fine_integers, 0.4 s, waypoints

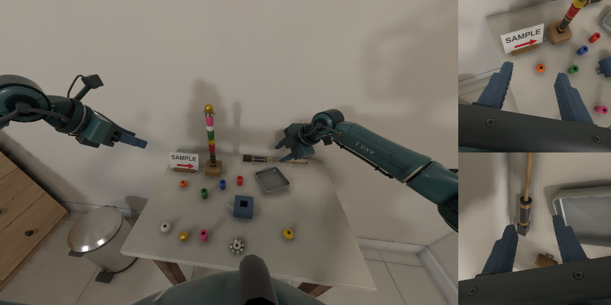R 617 -124 97, 34 38 -86, -82 -32 -47, 44. L 454 304 241, 56 -35 -76, -53 -85 0, 52. Base. Camera 114 10 510, 76 9 -65, 12 -99 0
61658,-12352,9718,-21967,14033,-1113,4363,45352,30415,24100,26662,-7602,9943,5177,0,0,0

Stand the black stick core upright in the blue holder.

65030,-8838,6972,-18972,17448,665,4363,45351,30424,24088,26650,-7601,9942,5177,-63,7,1
